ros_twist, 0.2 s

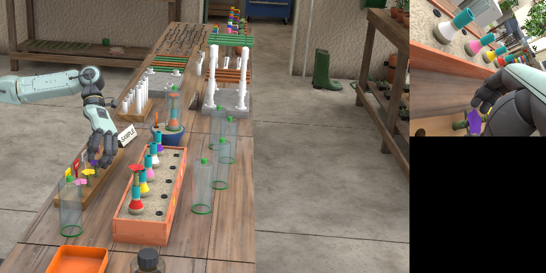R 583 3 84, -14 -34 -93, 80 -59 9, 45, tips 19 24 148, 31 88 150, 9 88 149, -13 48 79. Base. Camera 1270 -1466 817, -22 90 -37, 97 25 5

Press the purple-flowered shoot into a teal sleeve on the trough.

twist: {linear: {x: 0.001, y: -0.001, z: -0.121}, angular: {x: 0.00, y: -0.04, z: 0.00}}
gripper: {position: 0.037}
thumb: {thumb_x: 0.000, thumb_y: 0.015, thumb_z: 0.000}
index: {index_x: 0.000, index_y: -0.015, index_z: 0.000}
middle: {middle_x: 0.000, middle_y: -0.015, middle_z: 0.000}
ring: {ring_x: 0.000, ring_y: 0.000, ring_z: 0.000}
cmd_vel: {linear: {x: 0.000, y: 0.000}, angular: {z: 0.00}}
